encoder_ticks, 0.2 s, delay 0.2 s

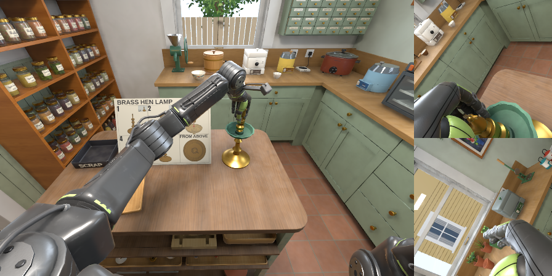R joints 55 -1 -6 139 -63 -100 89, 408 -360 1355, 93 -36 10, -34 -93 -12, 96, tips 15 -12 123, 21 106 124, 4 106 125, -13 107 122, -28 104 102. L joints 78 22 -50 64 45 -82 25, 682 181 1085, 0 0 -100, -100 6 0, 24, tips 15 -26 124, 21 -66 125, 4 -64 125, -12 -59 122, -28 -61 110. Torso joints 455. Base. Head 27 38. Camera 102 40 1437, 70 36 -61, 45 -89 0
2672,2038,1976,3625,1327,911,3066,96,15,-12,123,21,106,124,4,106,125,-13,107,122,-28,104,102,2938,2299,1482,2771,2565,1115,2330,24,15,-26,124,21,-66,125,4,-64,125,-12,-59,122,-28,-61,110,455,0,0,2048,2355,2477

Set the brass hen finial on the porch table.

2672,2038,1976,3625,1327,911,3065,96,15,-12,123,21,106,124,4,106,125,-13,107,122,-28,104,102,2952,2295,1485,2765,2567,1103,2326,10,16,-39,121,20,-58,123,4,-59,123,-12,-59,122,-28,-61,110,455,0,0,2048,2354,2479
